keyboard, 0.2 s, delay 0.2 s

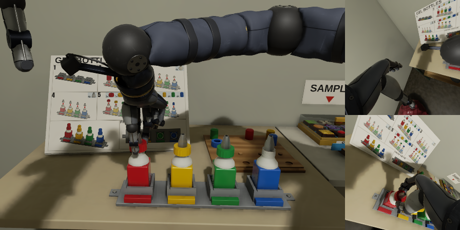R -67 227 507, 0 100 0, 12 0 99, 28, tips 15 25 124, 24 68 125, 6 67 125, -10 42 56, -22 42 51. L -179 28 284, 0 100 0, 75 0 -66, 96, tips 15 12 123, 21 -106 124, 4 -106 125, -13 -107 122, -28 -104 102. Base. Camera 351, 1 31 95, 100 -2 0

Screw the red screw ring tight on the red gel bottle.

R> q6 z7 thumb 0 -3 0 index 0 3 0 middle -1 4 0
